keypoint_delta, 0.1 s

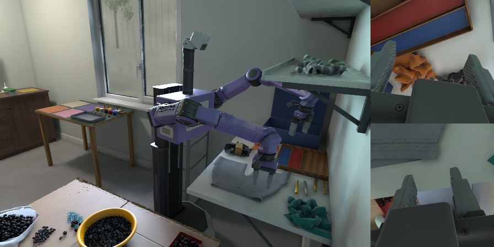R 340 554 827, 0 100 0, 87 0 -50, 47. L 630 439 1151, -5 99 9, -90 0 -44, 94. Base. Camera 651, 1 33 94, 100 -2 0

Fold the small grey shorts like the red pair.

R500500500500500501500500501 L489511493513500496489500498 B500500500
